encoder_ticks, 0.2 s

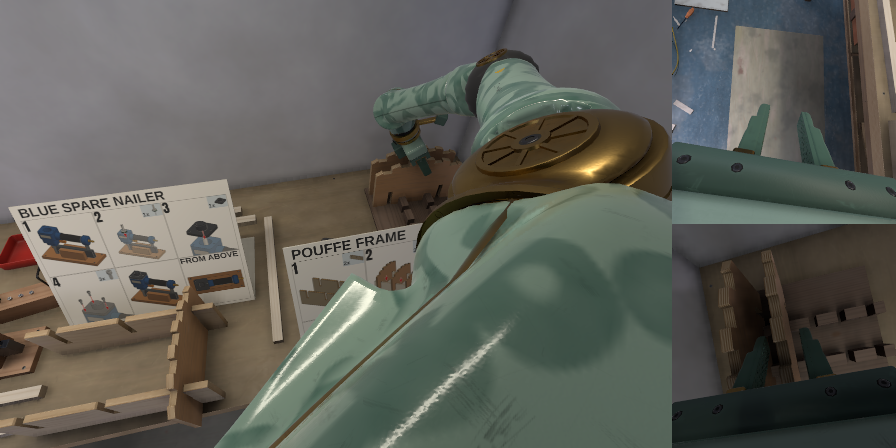R joints 53 73 -90 54 97 -82 -30, 244 -742 147, -36 -35 -86, -71 70 1, 36. L joints 35 76 -80 121 35 -76 -51, 340 410 172, 47 33 -82, 58 -82 0, 33. Torso joints 511. Base. Head -54 52. Camera 52 -87 724, 37 -49 -79, -81 -58 -2
2646,2876,1029,2665,3151,1111,1704,36,2450,2918,1139,3420,2450,1186,1467,33,511,0,0,2048,1428,2636

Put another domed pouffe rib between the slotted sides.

2632,2860,1027,2640,3148,1134,1691,36,2450,2918,1138,3420,2449,1186,1467,33,512,0,0,2048,1428,2636
